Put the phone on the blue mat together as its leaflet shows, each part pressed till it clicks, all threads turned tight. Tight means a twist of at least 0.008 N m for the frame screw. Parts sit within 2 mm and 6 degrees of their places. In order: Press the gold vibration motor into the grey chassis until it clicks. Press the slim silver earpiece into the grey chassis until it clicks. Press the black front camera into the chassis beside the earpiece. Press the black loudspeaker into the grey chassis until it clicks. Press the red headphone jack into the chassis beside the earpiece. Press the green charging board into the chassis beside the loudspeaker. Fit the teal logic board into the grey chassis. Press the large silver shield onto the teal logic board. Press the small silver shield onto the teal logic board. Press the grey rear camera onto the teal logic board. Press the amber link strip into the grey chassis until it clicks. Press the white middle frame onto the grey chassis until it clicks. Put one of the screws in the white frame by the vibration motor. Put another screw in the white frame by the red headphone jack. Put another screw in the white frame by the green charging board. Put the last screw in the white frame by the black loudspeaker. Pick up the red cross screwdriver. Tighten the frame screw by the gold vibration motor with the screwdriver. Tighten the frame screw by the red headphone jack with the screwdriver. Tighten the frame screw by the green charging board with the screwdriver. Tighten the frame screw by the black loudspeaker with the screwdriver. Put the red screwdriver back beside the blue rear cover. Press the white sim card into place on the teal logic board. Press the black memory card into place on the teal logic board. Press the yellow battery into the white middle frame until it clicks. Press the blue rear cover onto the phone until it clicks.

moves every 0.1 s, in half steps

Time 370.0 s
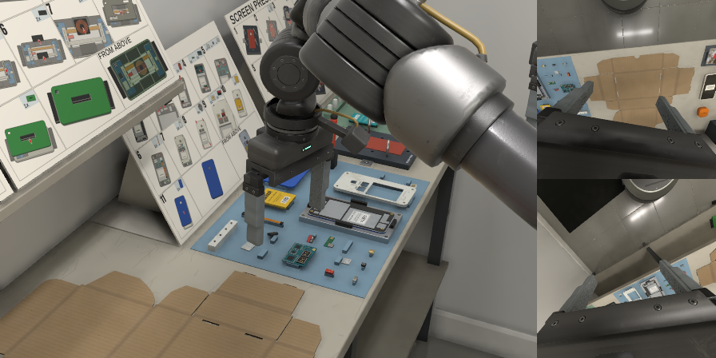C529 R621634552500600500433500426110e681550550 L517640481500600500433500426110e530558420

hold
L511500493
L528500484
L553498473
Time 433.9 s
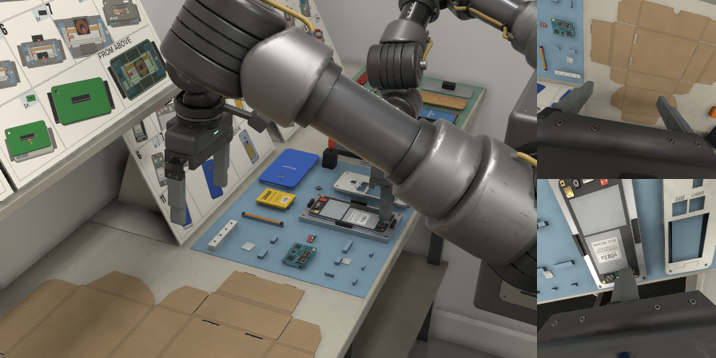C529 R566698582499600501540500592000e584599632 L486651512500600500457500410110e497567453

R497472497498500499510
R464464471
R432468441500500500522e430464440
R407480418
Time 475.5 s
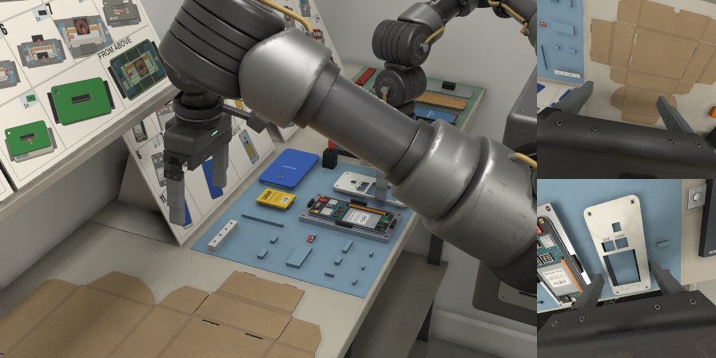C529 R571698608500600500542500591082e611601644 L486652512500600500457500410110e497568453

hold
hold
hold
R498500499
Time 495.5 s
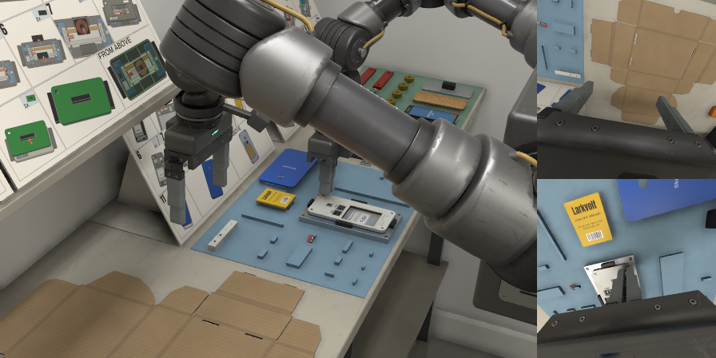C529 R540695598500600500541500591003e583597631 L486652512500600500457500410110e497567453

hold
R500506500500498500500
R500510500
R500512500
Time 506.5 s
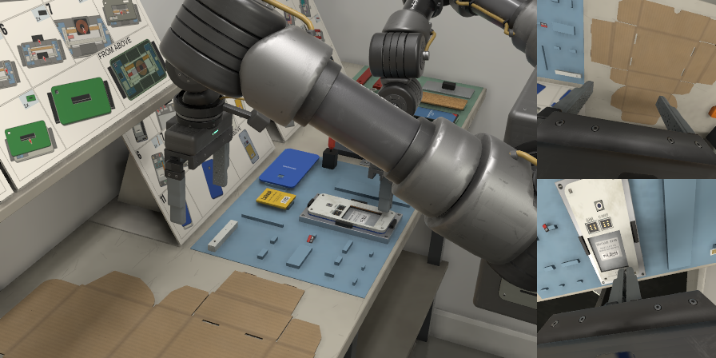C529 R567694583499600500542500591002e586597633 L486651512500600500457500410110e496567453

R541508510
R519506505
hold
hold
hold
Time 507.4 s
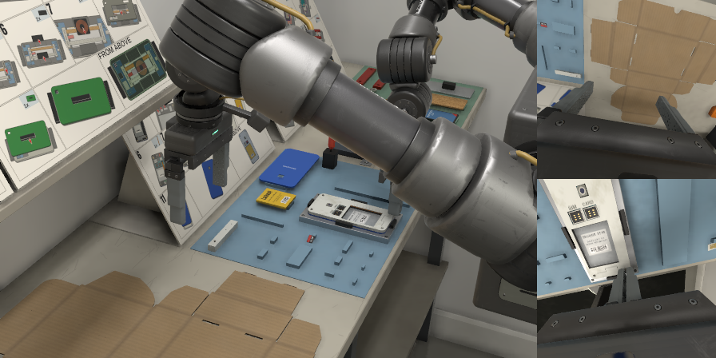C529 R571697584500600500541500591002e588600635 L486652512500600500457500410110e496567453

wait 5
R500500500500500500510
R500500500500500500507
hold
hold
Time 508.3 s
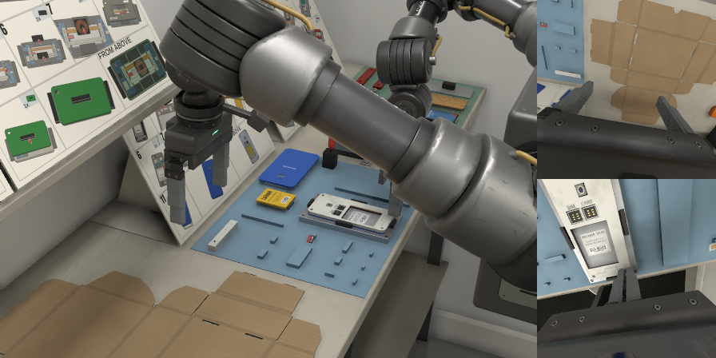C529 R571697584500600500541500591002e588600635 L486652512500600500457500410110e496567453

hold
hold
hold
hold
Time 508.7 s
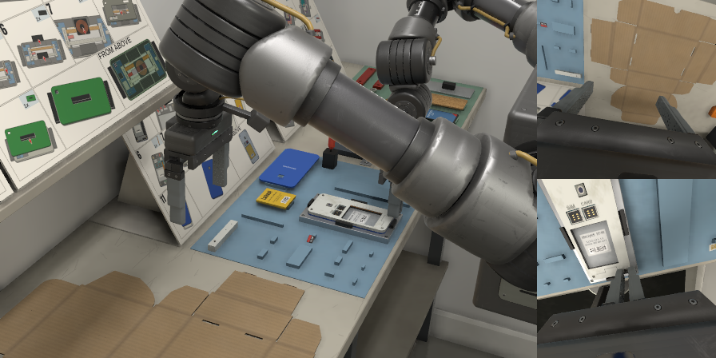C529 R571697584500600500541500591009e588600635 L486652512500600500457500410110e496567453

R500498500500500500503
hold
R500496500
R501494498
R500492497500514500500
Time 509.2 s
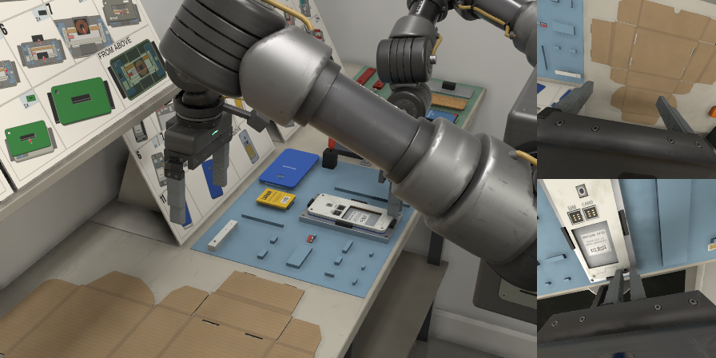C529 R571696584500600500541500591012e588600635 L486652512500600500457500410110e496567453

R500496497500540500500
R498498499500560500500
R498500499500566500500e495494496
R498500499500552500500
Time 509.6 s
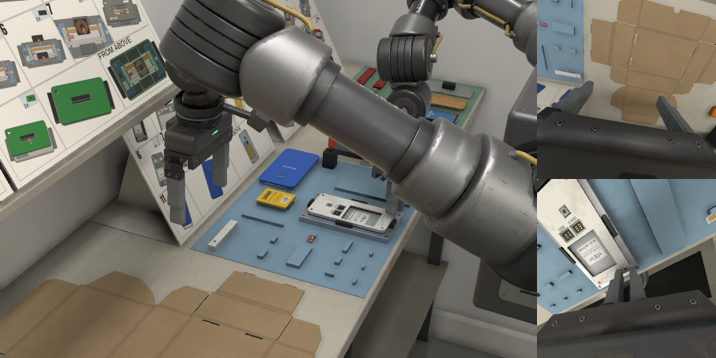C529 R570696584500600500571500571012e588599634 L486651512500600500457500410110e496567453

R500502497500526500500
R501504498
hold
R500504500
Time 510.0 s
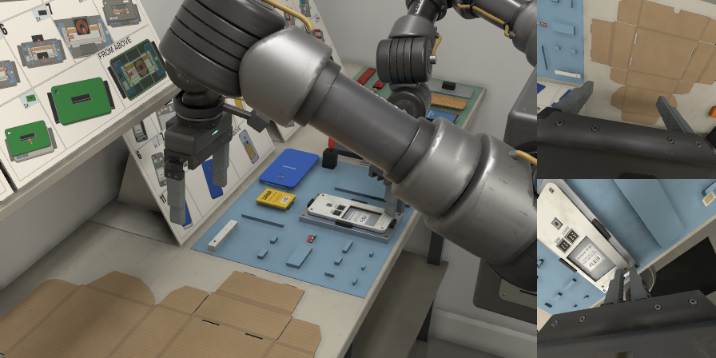C529 R570696583500600500579500562012e587599634 L486652512500600500457500410110e496567453

R500504500
R500504500
hold
hold
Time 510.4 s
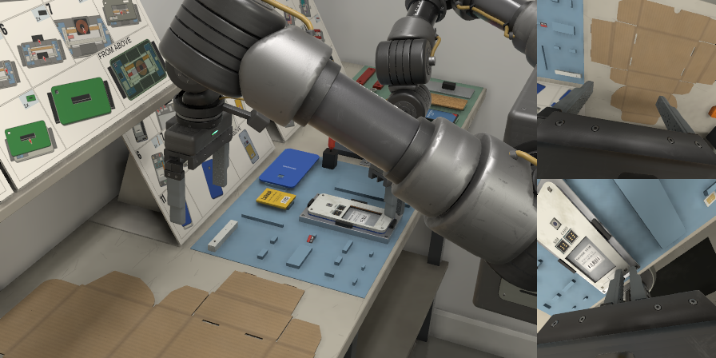C529 R570697583500600500578500562012e587600634 L486652512500600500457500410110e496567453

R500500500500500500496
hold
hold
hold
hold
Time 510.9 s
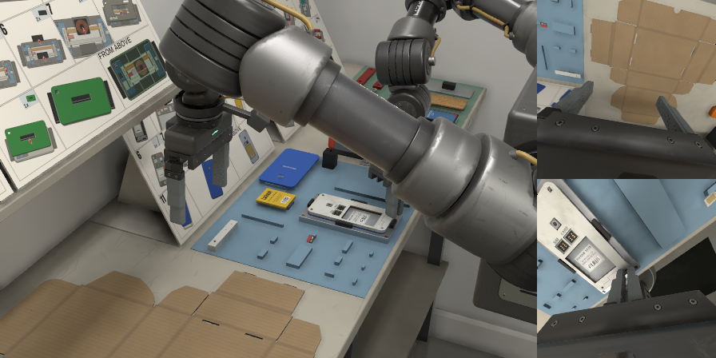C529 R570697583500600500578500562006e587600634 L486652512500600500457500410110e496567453

hold
R500500500500500500504
hold
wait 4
R491486495
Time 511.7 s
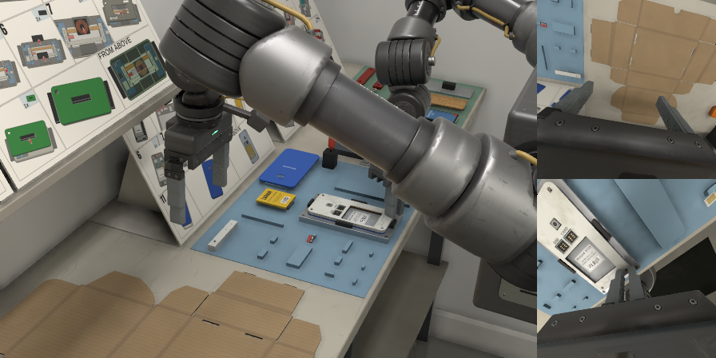C529 R570697583500600500578500562009e587600634 L486652512500600500457500410110e496567453

R474474491500498500500
R434478479500496500500
R397492467500494500500
R375500460500494500500e420494437
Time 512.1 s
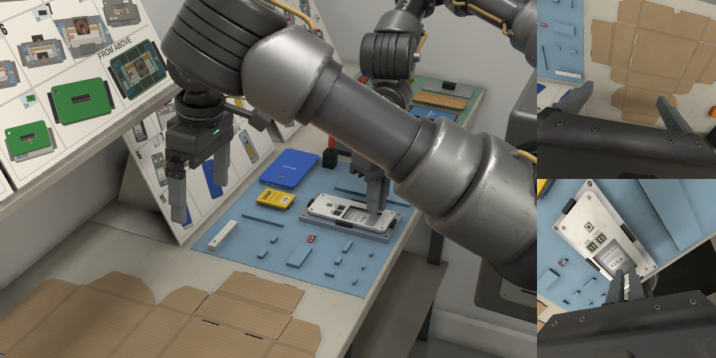C529 R558694580500600500577500564009e580596629 L487651512500600500457500410110e497567453

R369500457500494500500e422492434
R368498456499494502500
R371500459499492502500
R372500460502492501500
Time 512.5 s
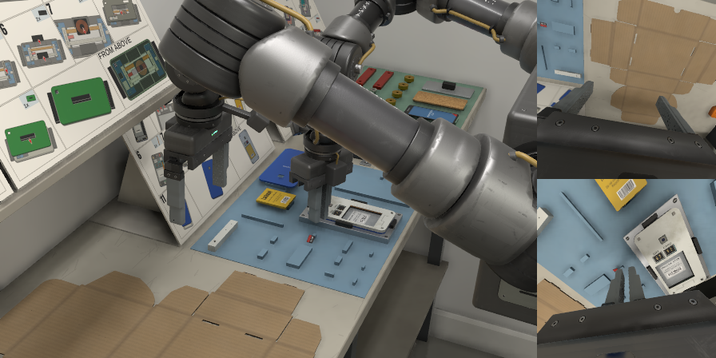C529 R531694571500600499574500567009e564596614 L486652512500600500457500410110e497567453

R370500460502494501500
R369500457500494503500
R371500459500494503500
R383502463500494503500
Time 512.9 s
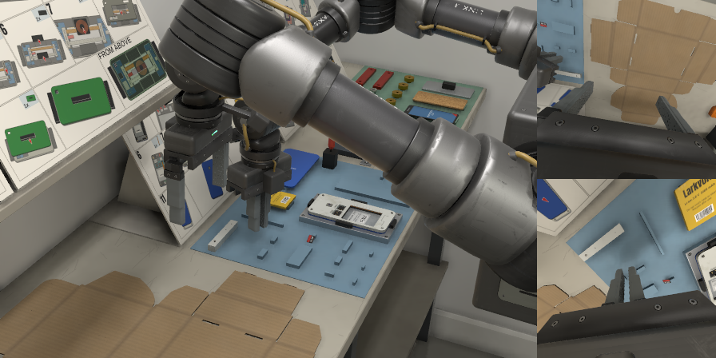C529 R504694562500600500571500571009e551599594 L486652512500600500457500410110e497567453

R402506471502494501500
R437516482
R471522492
R493518499
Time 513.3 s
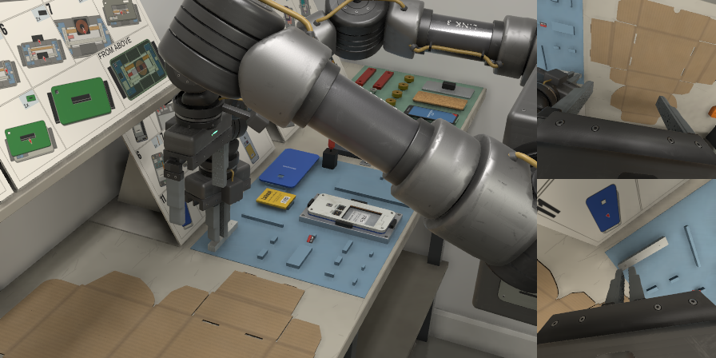C529 R490697557501600500569499573009e544604578 L486652512500600500457500410110e497567453

R499508504499500502500
hold
hold
hold
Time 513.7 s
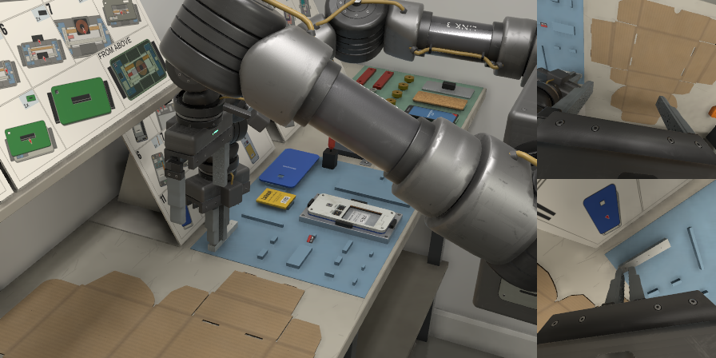C529 R490698558500600500569500573009e544605578 L486651512500600500457500410110e497567453

R500504500
R500508500
R502508501
R500506500
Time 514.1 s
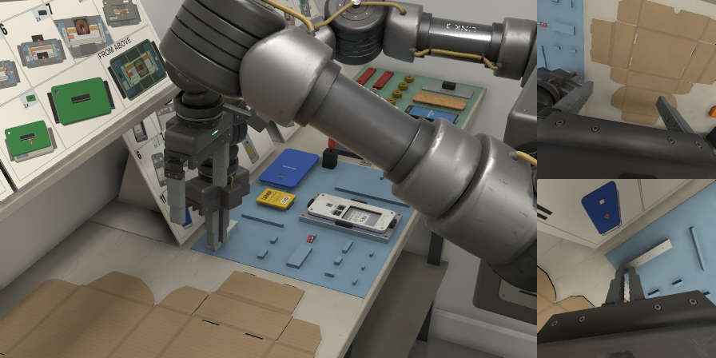C529 R490699558500600500569500573009e544605578 L486652512500600500457500410110e497567453

hold
hold
hold
R502500501
hold
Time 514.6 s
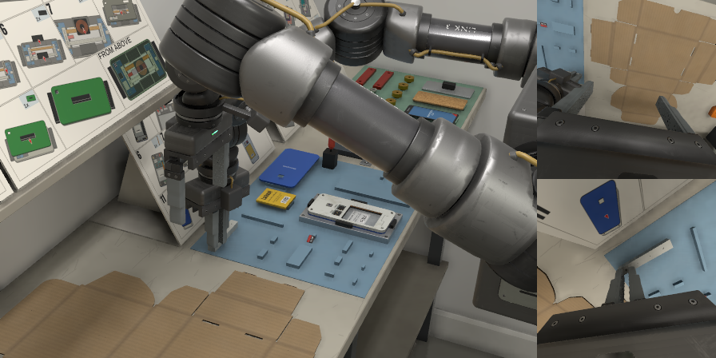C529 R490699558500600500569500573009e544606578 L486652512500600500457500410110e497567453

hold
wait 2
R502498501500500500491
hold
R500500500
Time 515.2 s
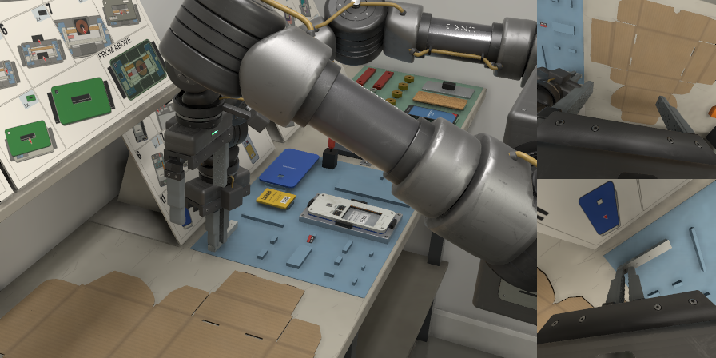C529 R490699558500600500569500573003e544606578 L486652512500600500457500410110e497567453

hold
hold
hold
R501498498
R501496498
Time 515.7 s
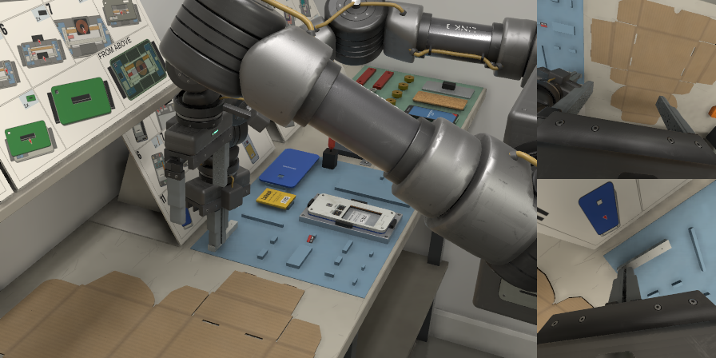C529 R490699558500600500569500573002e544606578 L486652512500600500457500410110e497567453

hold
hold
hold
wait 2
R498500499500500500510
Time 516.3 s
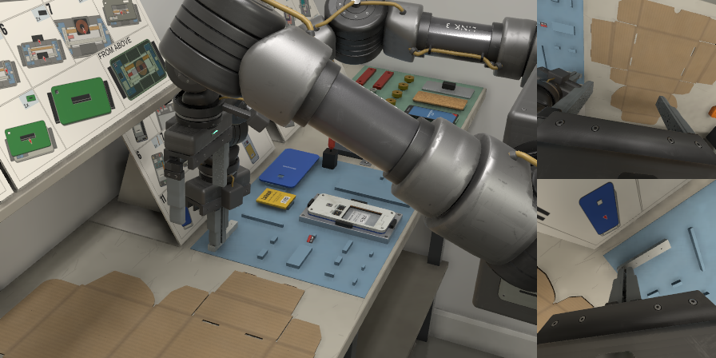C529 R490699558500600500569500573002e544605578 L486652512500600500457500410110e497567453

R498500499500500500507
hold
hold
hold
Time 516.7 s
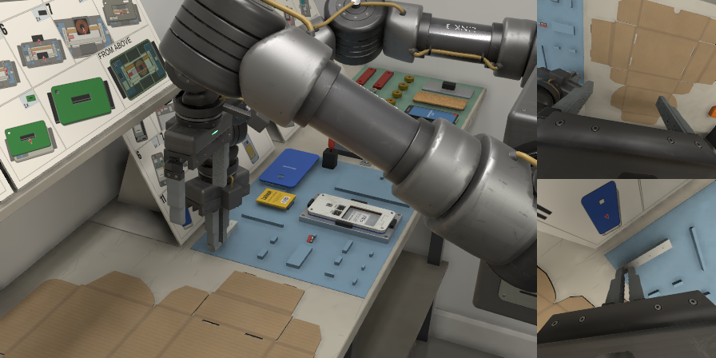C529 R490699558500600500569500573009e544605578 L486652512500600500457500410110e497567453

R502500501
hold
R502502501
R500502500
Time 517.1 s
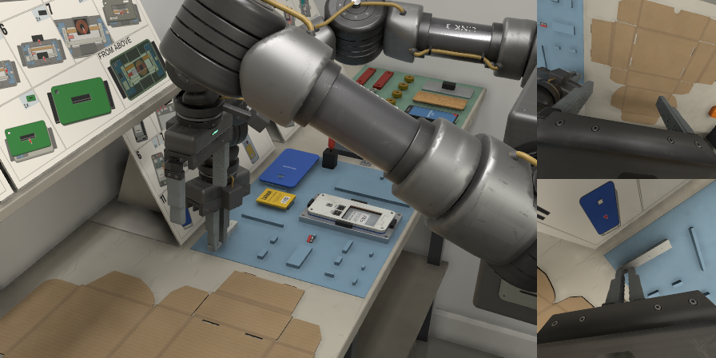C529 R490699558500600500569500573009e544605578 L486651512500600500457500410110e497567453

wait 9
R500502500
hold
hold
hold
R500500500500500500491
hold
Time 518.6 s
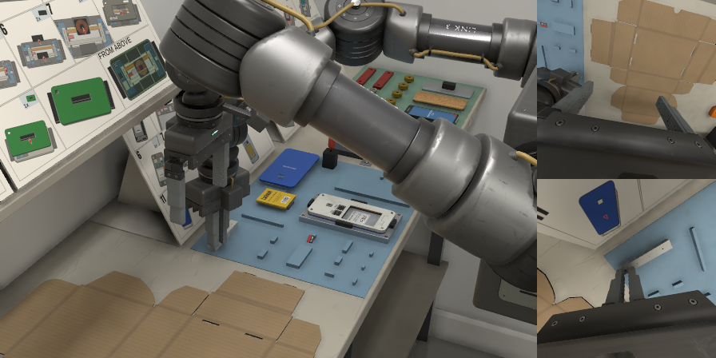C529 R490699558500600500569500573009e544606578 L486652512500600500457500410110e497567453

hold
hold
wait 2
R503482500
R510468500500498500500e508466519
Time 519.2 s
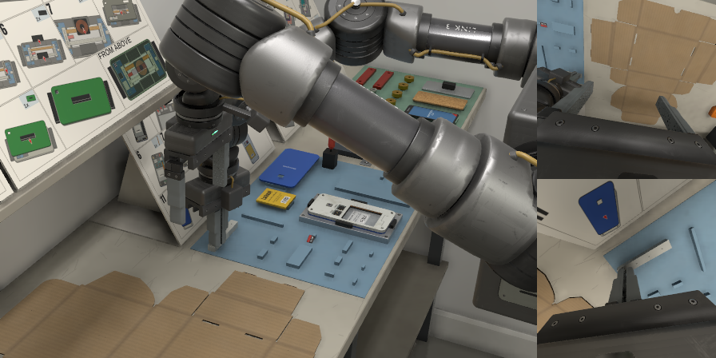C529 R490698558500600500569500573002e544605578 L486652512500600500457500410110e497567453

R548470508500494500500e521458553
R591484515500488500500
R617492521500486500500
R623496523498486499500
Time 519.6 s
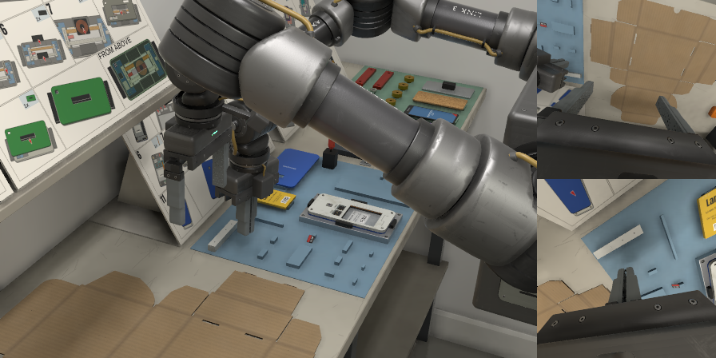C529 R506694560499600500563500577002e551598594 L486652512500600500457500410110e497567453

R624500522498484499500
R626500520500484497500
R626500520500484497500e549486566
R626500520500484497500
